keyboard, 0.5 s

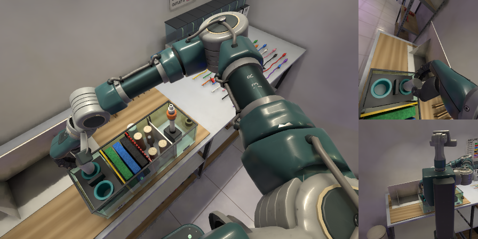R -291 496 203, 0 100 0, -97 0 -25, 24, tips 15 27 124, 24 65 125, 6 66 125, -10 43 56, -22 42 51. Base. Head -28 54. Camera 710, 0 81 58, 100 0 0

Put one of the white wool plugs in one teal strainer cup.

> a3 f12 q6 j2 x15
